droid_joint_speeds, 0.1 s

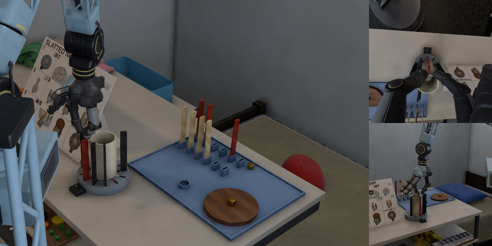R joints 17 38 7 127 -2 13 -56, 571 -80 208, 5 6 -100, 70 71 8, 10, tips 0 -18 176, 30 121 161, 0 16 178, -30 121 160. Torso joints 730. Base. Camera -799 -397 1053, 86 2 -51, 5 -100 5

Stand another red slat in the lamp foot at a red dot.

[-0.05, -0.37, -0.13, -0.04, 0.40, 0.40, -0.41, 0.94, 0.000, 0.000, 0.000, 0.000, 0.000, 0.000, 0.000, 0.000, 0.000, 0.000, 0.000, 0.000, -0.005, 0.000, 0.000, 0.00]
